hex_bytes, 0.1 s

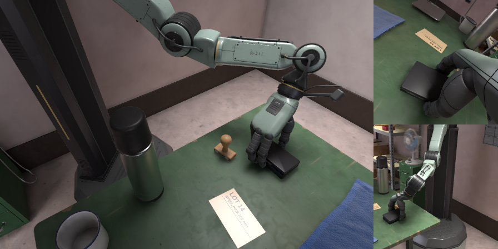R 213 530 427, 8 99 -9, -83 2 -55, 69, tips 19 16 149, 31 103 150, 8 105 149, -13 48 74. Camera 550, -4 69 72, 100 6 0

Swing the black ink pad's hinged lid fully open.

8008008008008008008768008008008008008008008008008008077F3
